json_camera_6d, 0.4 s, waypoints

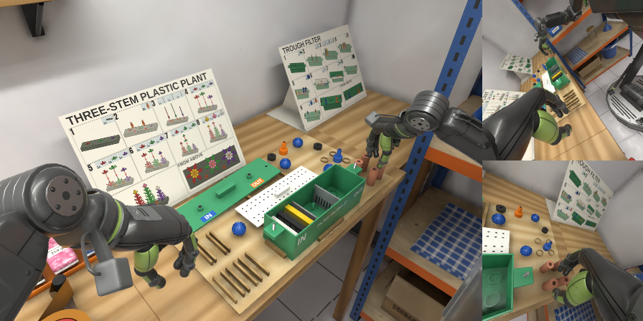R 359 -6 873, 0 81 59, -6 -59 80, 32, tips 15 23 125, 24 71 125, 6 70 126, -10 40 66, -22 39 59. L -101 162 474, 1 81 59, -73 41 -54, 20, tips 15 -30 124, 24 -64 126, 6 -65 126, -10 -40 66, -21 -39 60. Base. Camera 614, 0 -80 -60
{"right": {"position": [0.359, -0.006, 0.873], "rotation": [-0.998, 0.035, -0.044, -0.056, -0.592, 0.804], "gripper": 0.032, "thumb": [0.015, 0.023, 0.125], "index": [0.024, 0.071, 0.125], "middle": [0.006, 0.070, 0.126], "ring": [-0.010, 0.040, 0.066], "little": [-0.022, 0.039, 0.059]}, "left": {"position": [-0.101, 0.162, 0.474], "rotation": [0.678, 0.433, -0.594, -0.735, 0.406, -0.544], "gripper": 0.020, "thumb": [0.015, -0.030, 0.124], "index": [0.024, -0.064, 0.126], "middle": [0.006, -0.065, 0.126], "ring": [-0.010, -0.040, 0.066], "little": [-0.021, -0.039, 0.060]}, "base": [0.000, 0.000, 0.000]}

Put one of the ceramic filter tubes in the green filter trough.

{"right": {"position": [0.361, 0.023, 0.896], "rotation": [-0.998, 0.035, -0.044, -0.056, -0.591, 0.805], "gripper": 0.033, "thumb": [0.015, 0.023, 0.125], "index": [0.024, 0.071, 0.125], "middle": [0.006, 0.070, 0.126], "ring": [-0.010, 0.040, 0.066], "little": [-0.022, 0.038, 0.060]}, "left": {"position": [-0.101, 0.161, 0.474], "rotation": [0.679, 0.432, -0.594, -0.735, 0.406, -0.544], "gripper": 0.020, "thumb": [0.015, -0.029, 0.124], "index": [0.024, -0.063, 0.126], "middle": [0.006, -0.065, 0.126], "ring": [-0.010, -0.040, 0.066], "little": [-0.021, -0.039, 0.060]}, "base": [0.000, 0.000, 0.000]}
